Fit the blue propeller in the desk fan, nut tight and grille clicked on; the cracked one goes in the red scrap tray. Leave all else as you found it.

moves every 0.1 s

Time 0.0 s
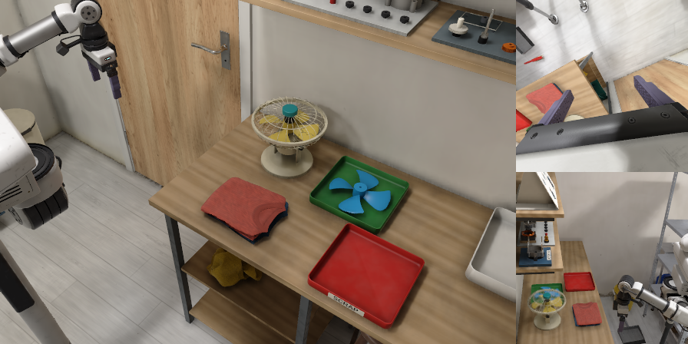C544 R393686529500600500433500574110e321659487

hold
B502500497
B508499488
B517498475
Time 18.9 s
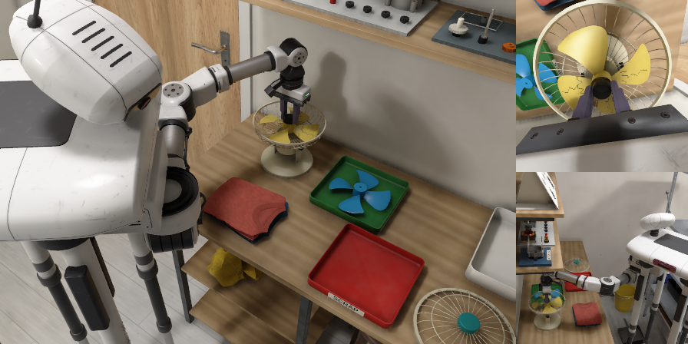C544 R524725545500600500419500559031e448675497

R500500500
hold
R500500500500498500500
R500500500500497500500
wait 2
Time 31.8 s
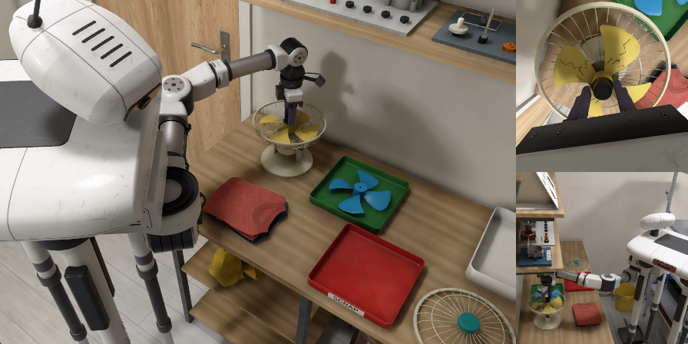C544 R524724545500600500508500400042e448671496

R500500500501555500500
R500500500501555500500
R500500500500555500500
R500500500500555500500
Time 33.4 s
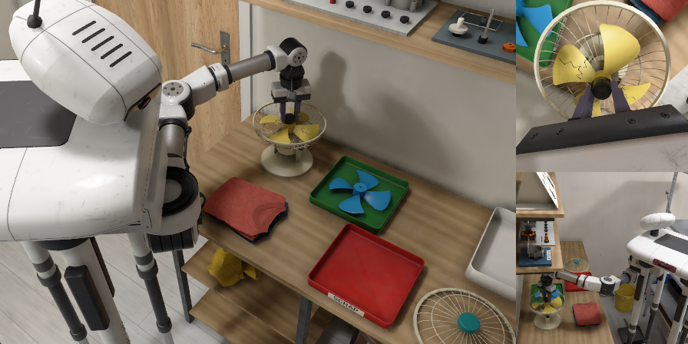C544 R524724545500600500402500481031e448674497

R500500500500478500500
R500500500500459500500
R501500500499448500500
R501500500499445500500
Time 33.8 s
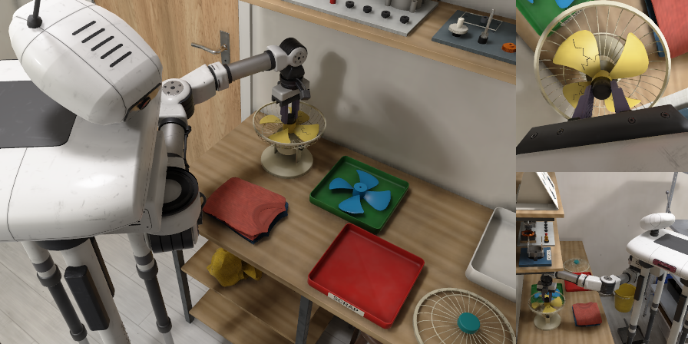C544 R524724545500600500428500431031e448673497

R501500500499445500500
R501500500499445500500
R501500500499445500500
R501500501499445500500
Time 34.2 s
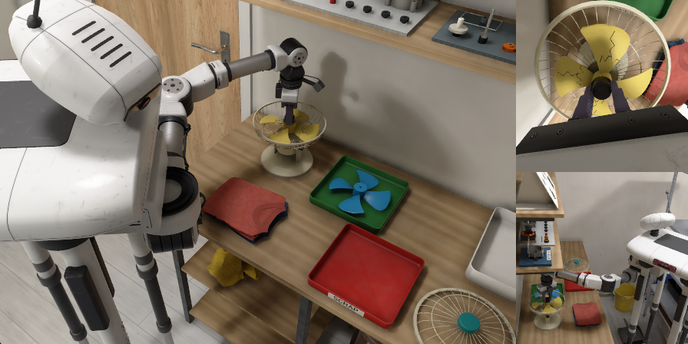C544 R524724545500600501488501401031e448671496

R501500501499445499500
R501500501499445499500
R501500501499445499500
R501500501499445499500
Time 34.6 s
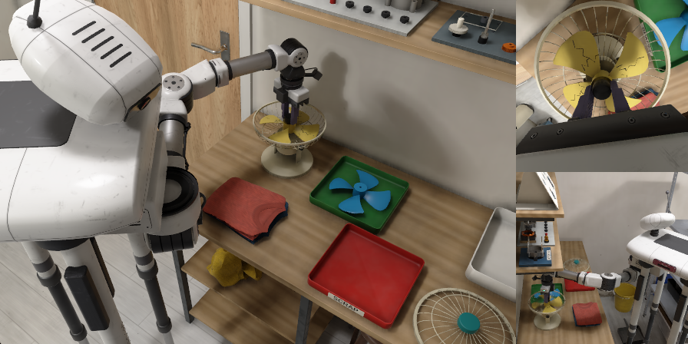C544 R524724545499600501568501427031e448668496

R501500501499445499500
R501500501499445499500
R501500501499445498500
R501500501499445498500
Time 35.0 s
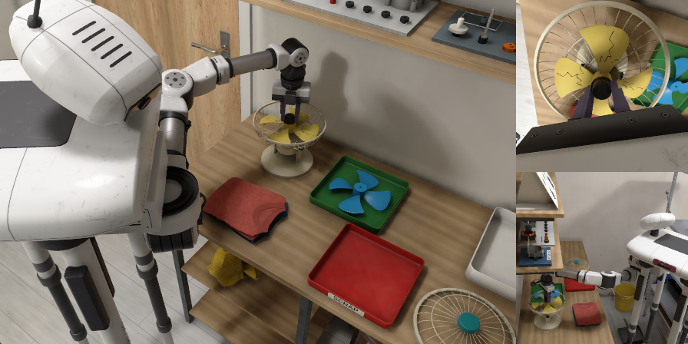C544 R524724545499600501600501496031e449665495

R501500501499444498500e499497499
R500500502499444499500
R500500502500445499500
R500500501500445499500
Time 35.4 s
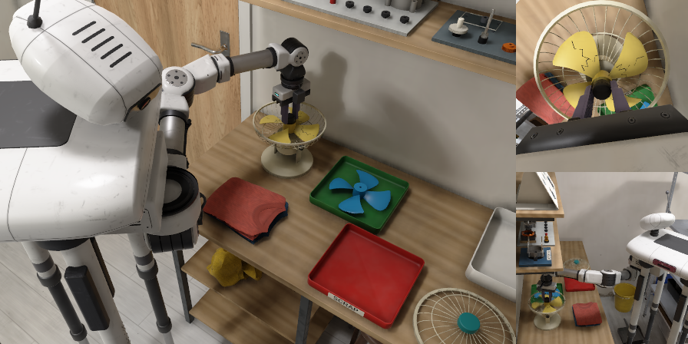C544 R524724545499600500574501567031e450663495

R500500501500445499500
R500500501500445499500
R500500501500445500500
R500500501500448500500
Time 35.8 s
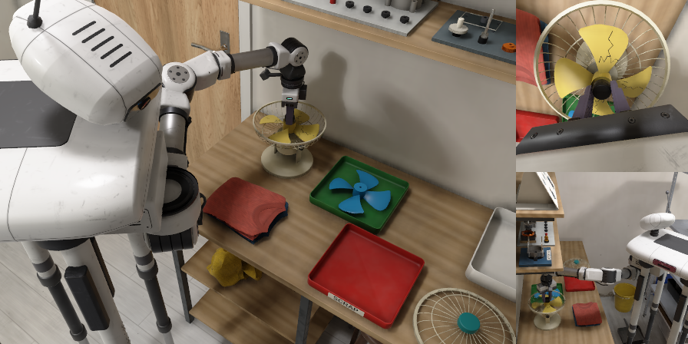C544 R524724545500600500506500600031e450660493

R500500501500466500500
hold
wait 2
R500500501500500500511
hold
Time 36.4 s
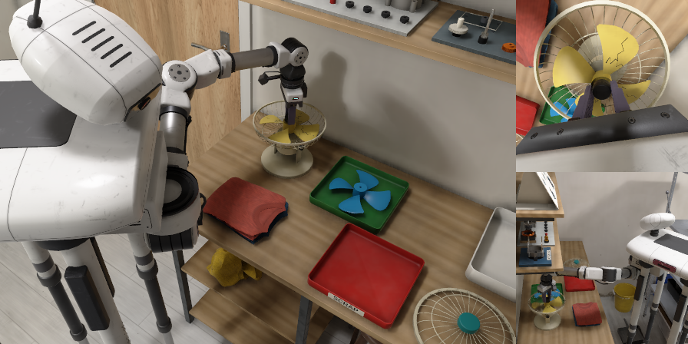C544 R524724545500600500485500599031e451658493

hold
hold
hold
hold
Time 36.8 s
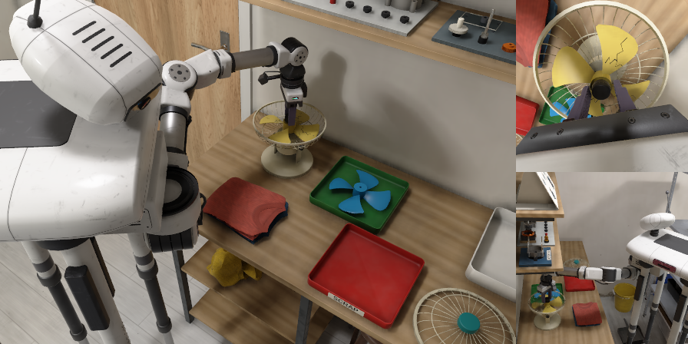C544 R524724545500600500485500599042e451658493

R500500499500512500500
R500500500500532500500
R500500500501548500500
R500501500501554500500
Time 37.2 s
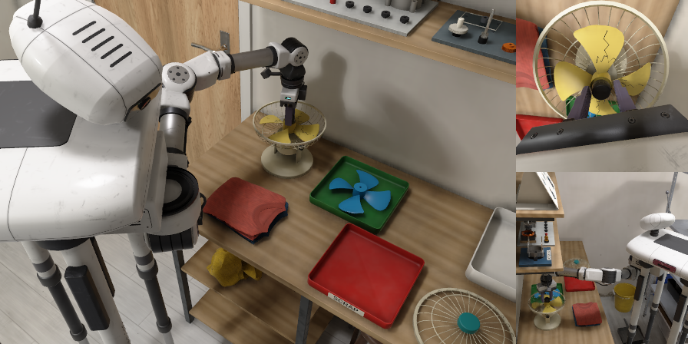C544 R524724545500600500532500595042e450660493

R499500500500555500500
R500500500500555500500
R500500500501555500500
R500500500501555500500
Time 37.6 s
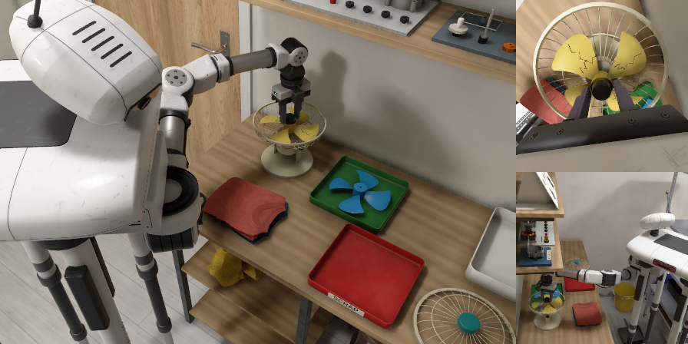C544 R524724545500600500590500545042e449663495

R500500500500555500500
R500500500500555500500
R500500500501555500500
R500500500501555500500
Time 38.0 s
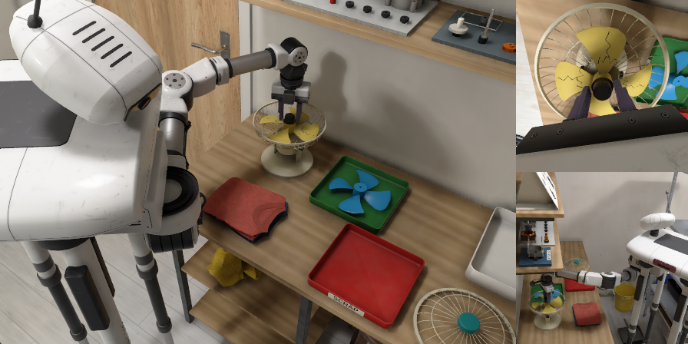C544 R524724545500600500598500478042e449666495

R500500500500555500500
R500500500500555500500
R500501500500555500500
R500500500501555500500
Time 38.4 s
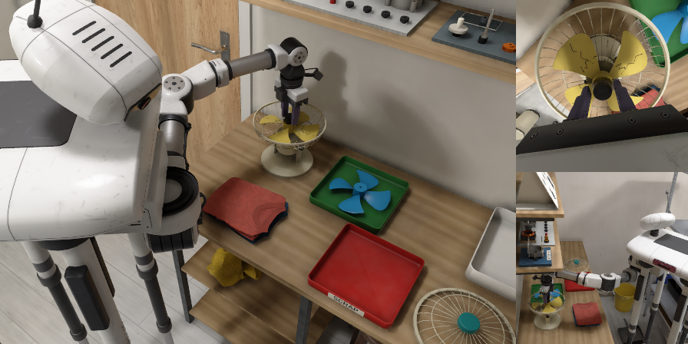C544 R524724545500600500546500411042e448669496

R500500500501555500500
R500500500501555500500
R500500500500555500500
R500500500500555500500
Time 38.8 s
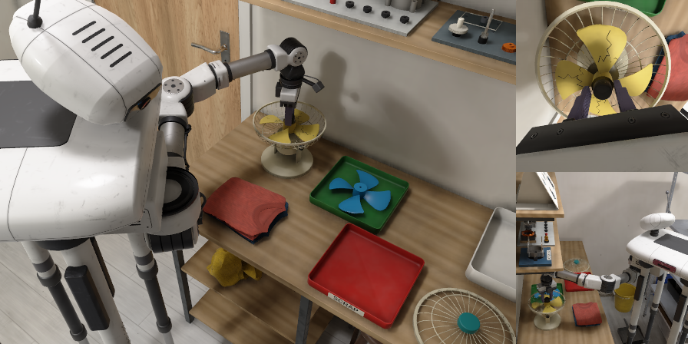C544 R524724545500600500470500405042e448671497

R500500500500555500500
R500500500501555500500
R500500500501555500500
R500500500501555500500
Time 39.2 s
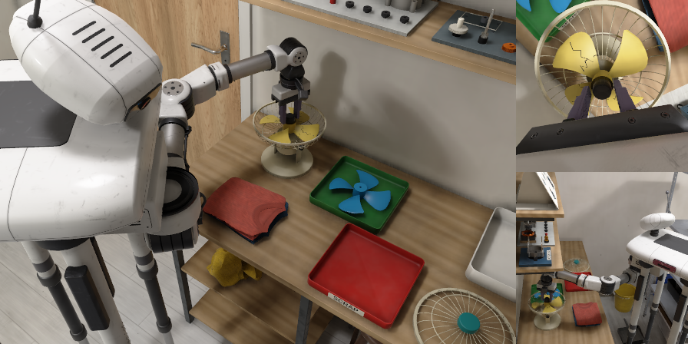C544 R524724545500600500412500453042e448673497

R500500500500543500500
R500500500500522500500
hold
R500500500500501500500
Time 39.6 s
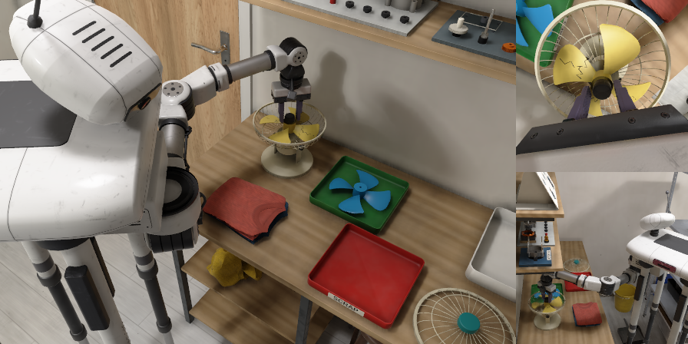C544 R524724545500600500402500481042e448674497

R500500500500500500460
R500500500500500500460
R500500500500500500460
hold
R500500500500500500467
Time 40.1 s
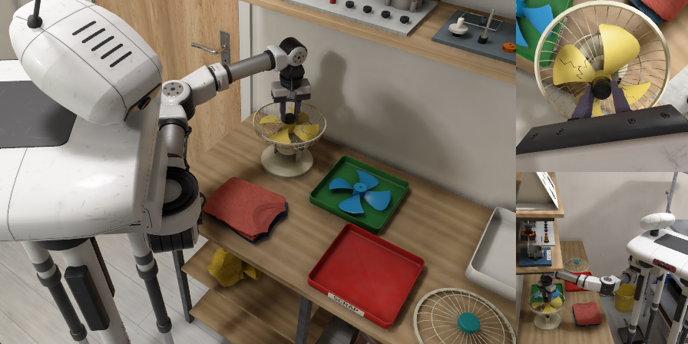C544 R524724545500600500402500481031e448674497

hold
R500500500500488500500
R500500500500467500500
R500500500500452500500
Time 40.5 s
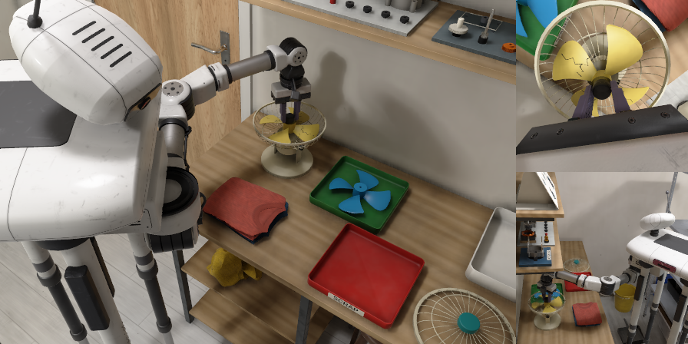C544 R524724545500600500407500462031e448674497

R500500500499446500500
R501500500499445500500
R501500500499445500500
R501500500499445500500
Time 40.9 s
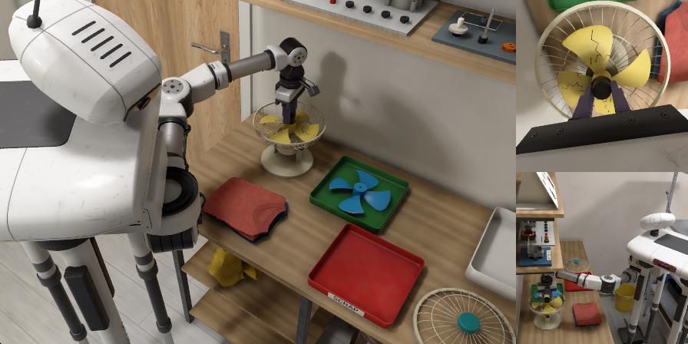C544 R524724545500600501460501409031e448672497

R501500501499445500500
R501500501499445500500
R501500501499445499500
R501500501499445499500
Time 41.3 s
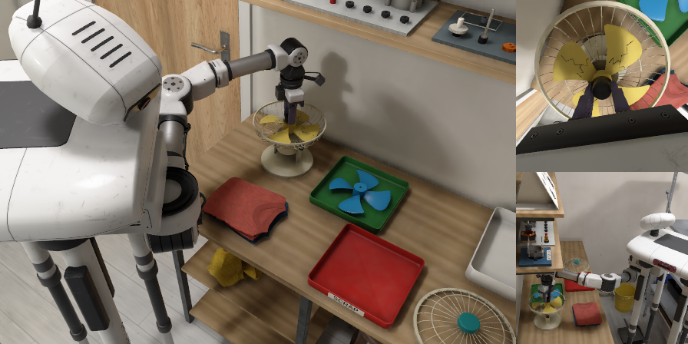C544 R524724545500600501535501406031e448669496

R501500501498445499500
R501500501498445499500
R501500501499445499500e501498500
R501500501499445499500
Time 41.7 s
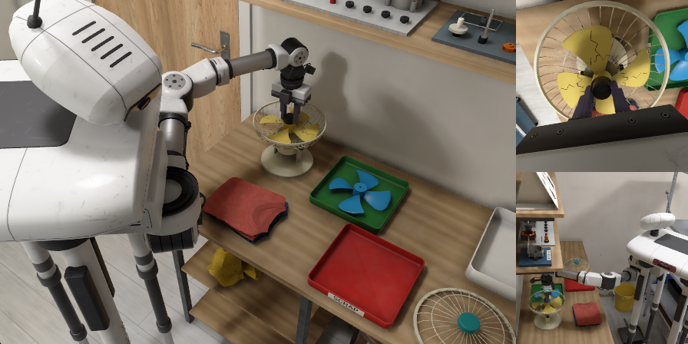C544 R524724544499600500591501458031e449667496

R501500502499444499500
R500500502500444499500
R500500502500445499500
R500500502500445499500
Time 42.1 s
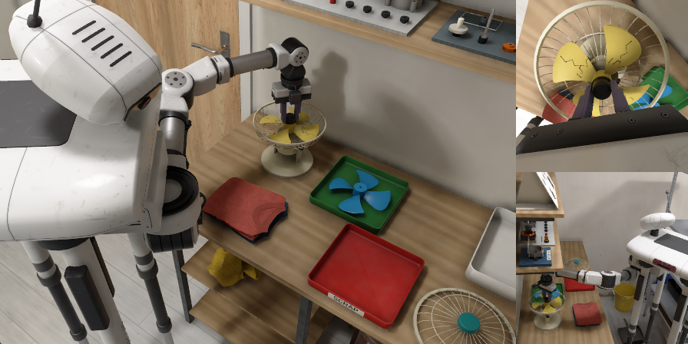C544 R524724544499600500594501534031e449665495

R500500502500445499500
R500500502500445499500
R500500502500445499500
R500500501500445499500
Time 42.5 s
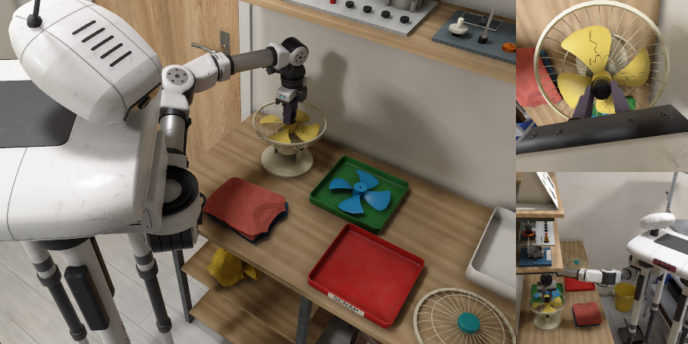C544 R524724545500600500552500586031e450661494

R499500501500445500500
R499500501500456500500
R500498501500477500500
hold
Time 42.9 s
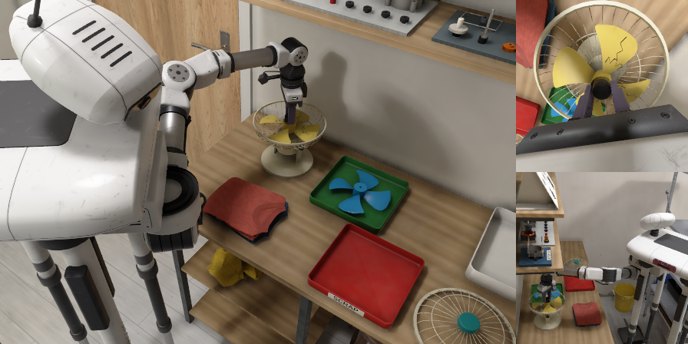C544 R524724545500600500486500599031e450658493

R500498500
R499499500500500500500
hold
hold
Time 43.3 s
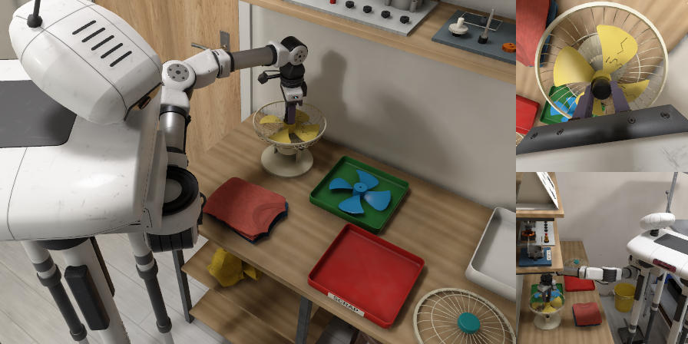C544 R524723545500600500485500599031e450658493

hold
R501493496500502500500
R502487490500504500500e497496498
R506486475500509500500e491502500
R509491460500513501500e488500499
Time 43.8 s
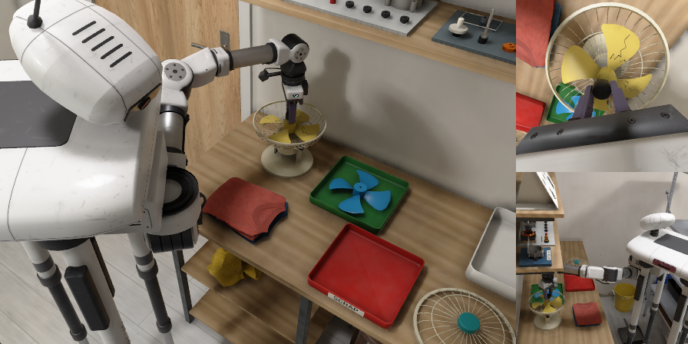C544 R525719540500600500491500600031e448657492

R511495450500516501500e489494497
R511497446499518500500e490498498
R512498445499518500500e492506501
R512500445499518500500e496506502
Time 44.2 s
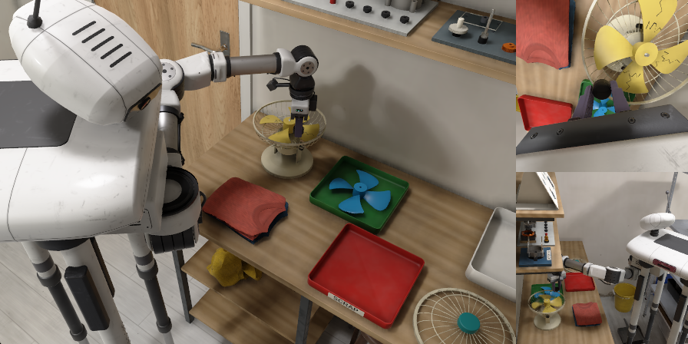C544 R530718519500600500515500599031e444657492

R512503445500518500500e501502501
R512506445500518500500
R512513448499518500500
R511522451499517500500
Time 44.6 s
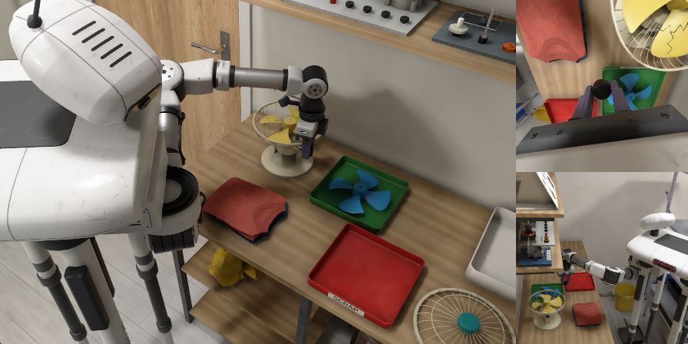C544 R536720497500600501540499592031e446657492

R509532457499517500500
R508539463500518500500
R506545471500518500500
R505550478500518500500
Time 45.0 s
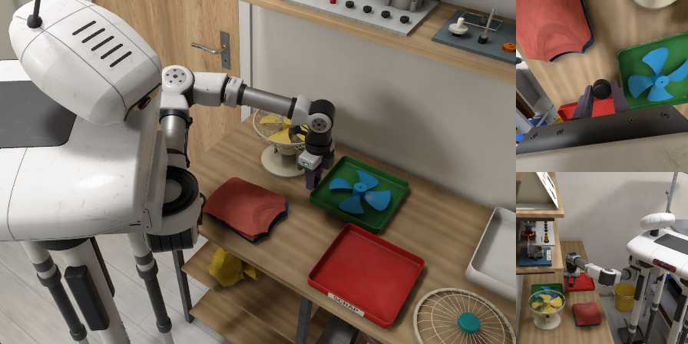C544 R539733483500600500559500581031e451663495

R503553485500517500500e512530508
R503553490500517500500
R502549495500516500500
R501542498500514499500
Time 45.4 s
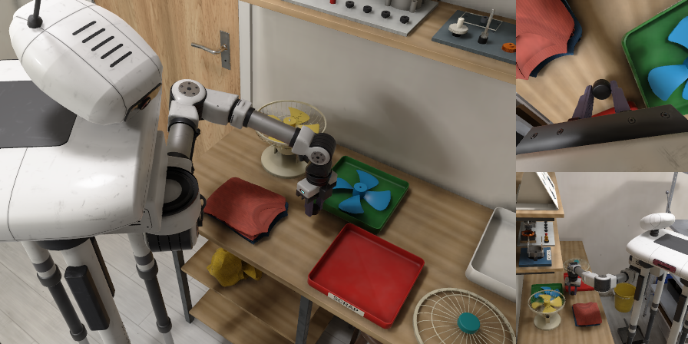C544 R541757477500600500579500561031e456675498

R500531500500509499500
R500520500500505500500
R500513500
R500509500
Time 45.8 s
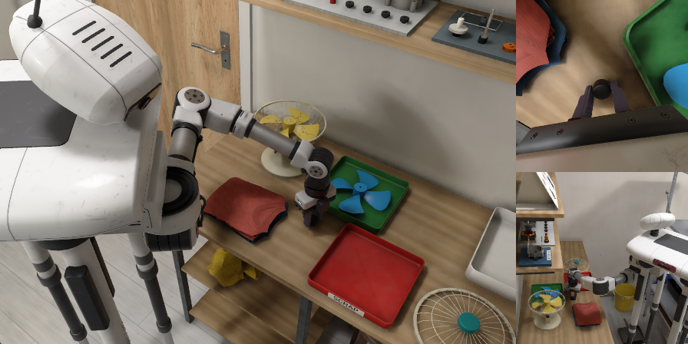C544 R541767476500600500584500554031e458680498

R500505500
hold
hold
R500500500
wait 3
R500500500500500500513
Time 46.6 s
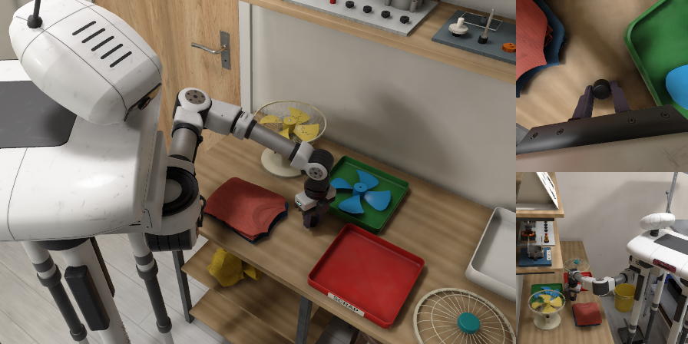C544 R541768476500600500584500554031e458681498

hold
hold
hold
R500495500
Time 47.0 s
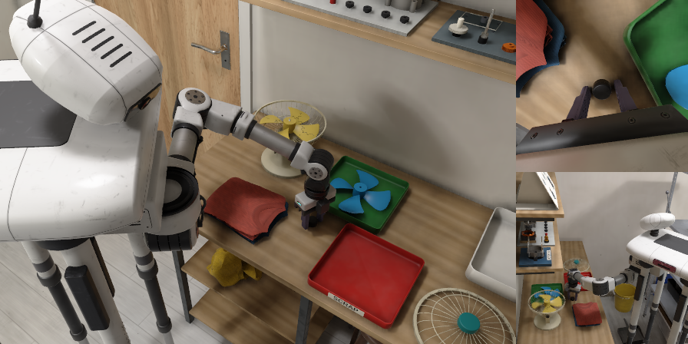C544 R541768476500600500584500554044e458681498

R500482500
R499467502500501500500
R499454503500502500500
R498448506500503500503
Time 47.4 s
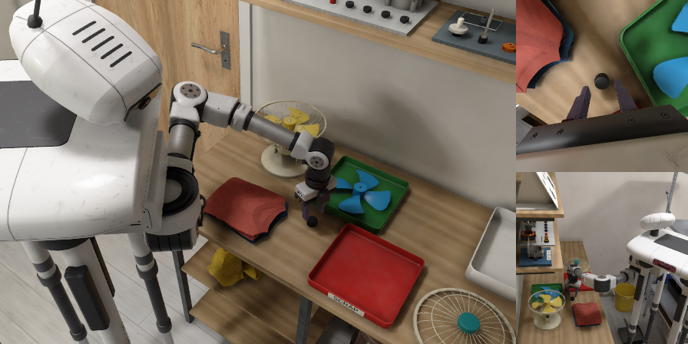C544 R540758477500600500585500553044e455674497

R497447510500503500500
R496449516500503500504
R495452522500502500500
R494456529500502500500
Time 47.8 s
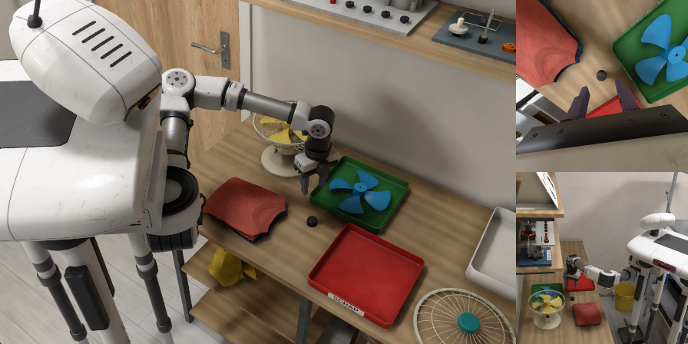C544 R539734483500600500587500549048e450664495

R492462537500503500500
R491470543500503500500e488497498
R490478548500503500500
R490486550500503500504
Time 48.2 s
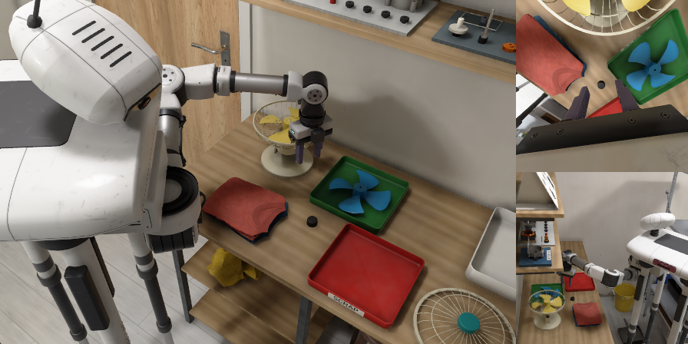C544 R535721500500600500589500546048e445661494

R489492552
R488497553500502500500
R488499554501503500500
R489500554501503500500
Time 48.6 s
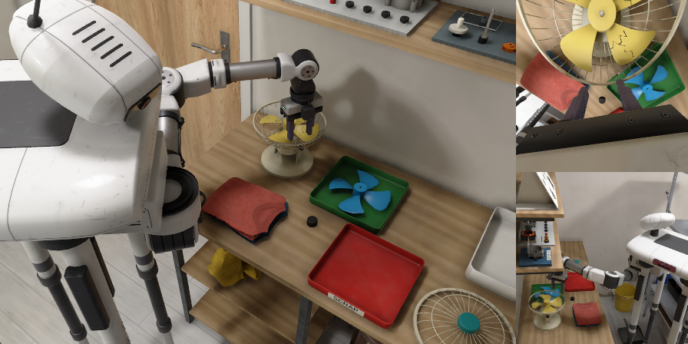C544 R530719522500600499591500542052e444664494

R489500553501503500500
R490501549
R491500541501502500500
R494500529501502500503
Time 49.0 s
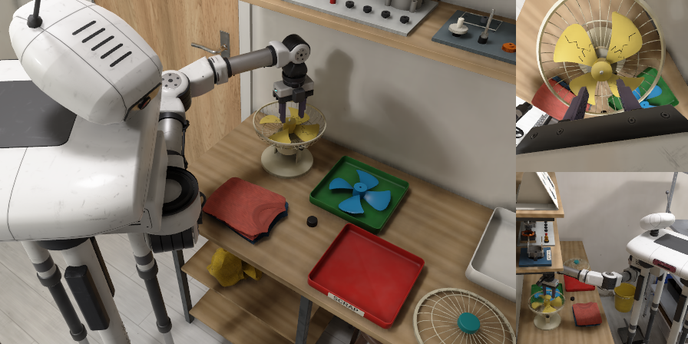C544 R525719540500600499592500540052e448666495

R497500514
hold
hold
hold
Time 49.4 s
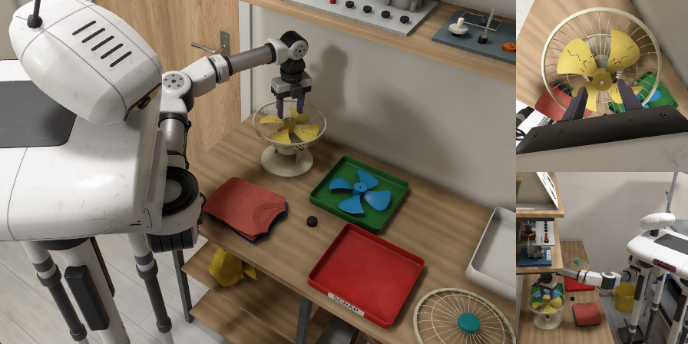C544 R524719545500600500592500538055e449667496

hold
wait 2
R500508500500500500496
R500516500
R500521500
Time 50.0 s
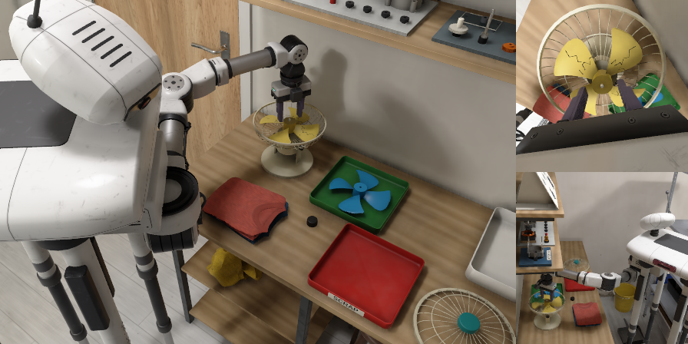C544 R524722545500600500592500538055e448668496

R500519500
R500515500
R500511500
R500506500
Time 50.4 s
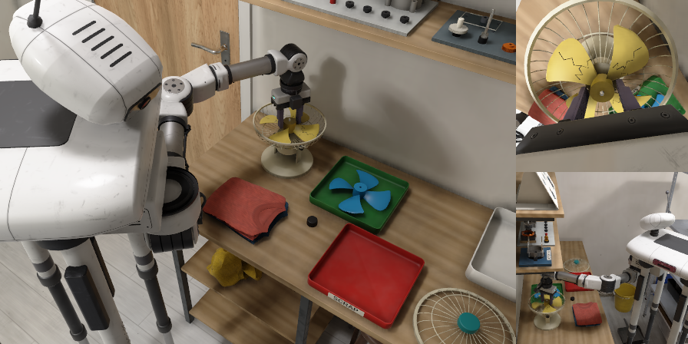C544 R524729545500600500592500538051e448671497

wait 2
R500500500500500500460
R500500500500500500460
R500500500500500500460
R500500500500500500460
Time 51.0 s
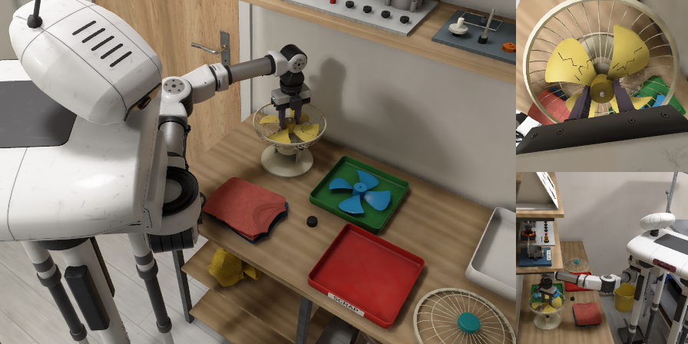C544 R524729545500600500592500538038e448671497

R500500500500500500490
R500500500500500500490
R500500500500500500490
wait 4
R500487500
R500475500
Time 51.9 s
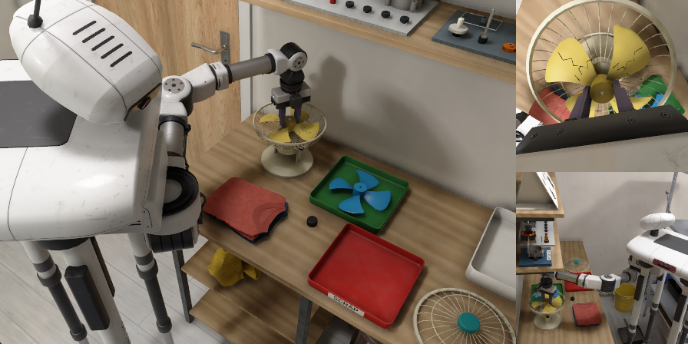C544 R524726545500600500592500538038e448671496

R500468499
R502471495500501500500
R507478483
R513486468499502500500
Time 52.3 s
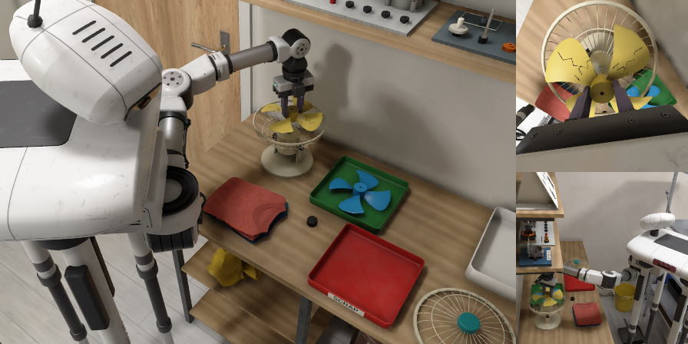C544 R526716540500600500593500538038e448665495

R517493456499503500500
R520496449500503500500e499494498
R522498446500503500500e503496499
R522499445499503500500
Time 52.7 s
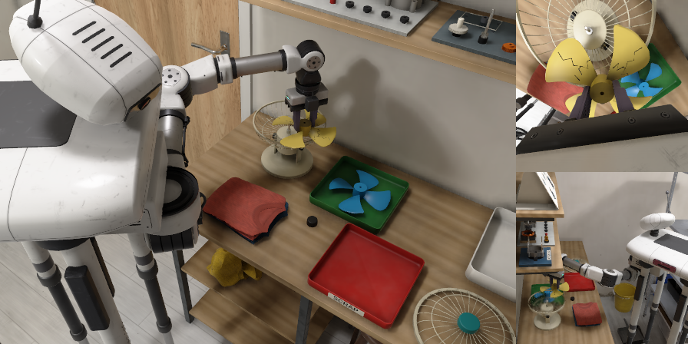C544 R535714520500600501594500533038e448662494

R522499445499503500500
R521500445500503500500
R522500445500503500500
R522500446499503500500
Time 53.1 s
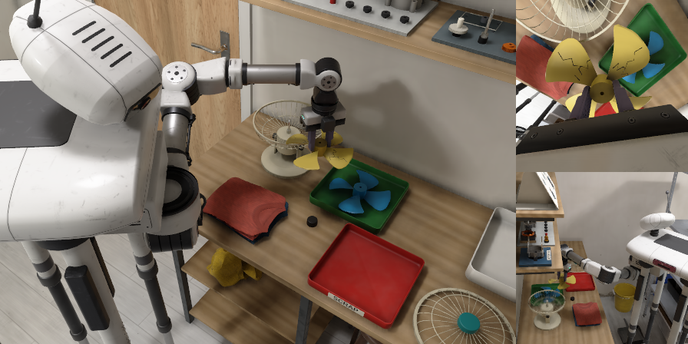C544 R544714497500600501596500529038e453659493

R522500446499503500500
R521500446499503500500e526498498
R521499445500503500500e530510501
R522500445500503500500e534511500
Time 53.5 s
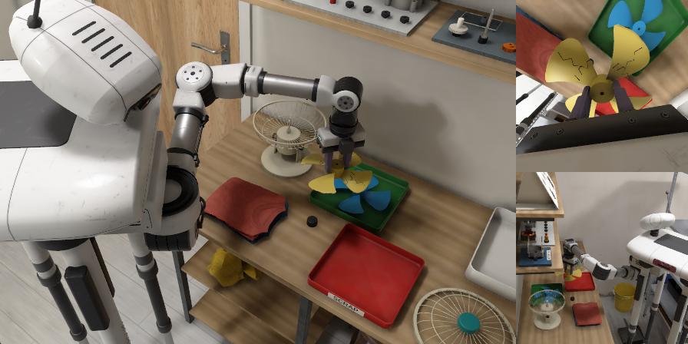C544 R554714475500600500597500525038e463659493

R522501446499504500500e536504496
R522502446e537498492
R521508447500503500500
R521515448500503500500
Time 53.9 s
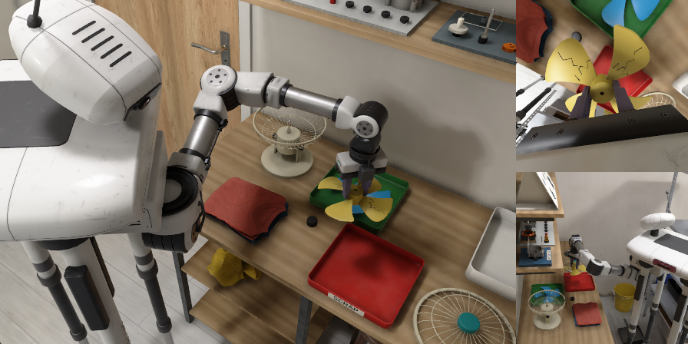C544 R562715456500600500598500522038e479660490

R520524452500503500500
R518532457500503500500
R514541464500503500500
R511548472499503499500
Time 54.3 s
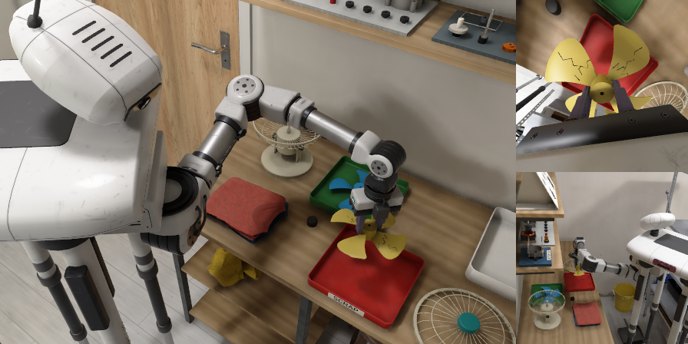C544 R570728438499600501599500517038e494663486

R508553480499503499500
R506555487500503500500e518531498
R504552492500503500500e512530500
R502547496
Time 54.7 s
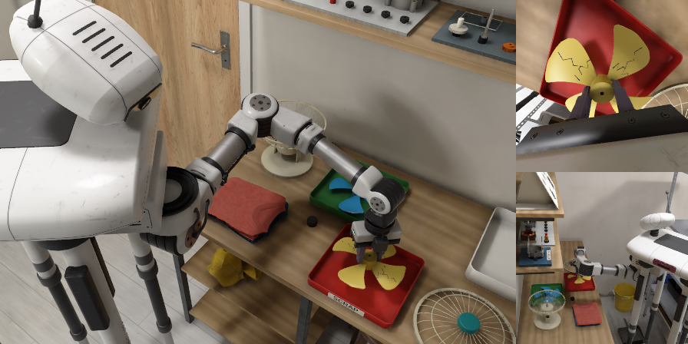C544 R572753431500600500599500512038e501675485

R501534499500502499500
R500523500
R500514500
R500510500
